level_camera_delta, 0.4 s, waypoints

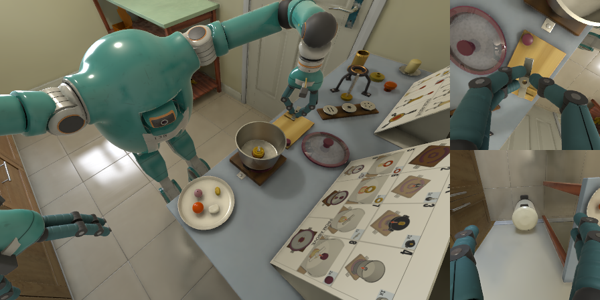R -301 369 67, 0 100 0, 72 0 69, 126, tips 0 -75 146, 12 74 147, -12 74 147. L 208 437 492, 2 100 -2, -93 2 37, 8, tips 0 14 145, 12 -6 145, -12 -14 147. Base. Camera 1422, -4 79 62, 100 5 0

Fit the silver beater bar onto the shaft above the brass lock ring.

R500500500500500500500 L427465420498515499492t500497499i500499501m500504499 B500500500
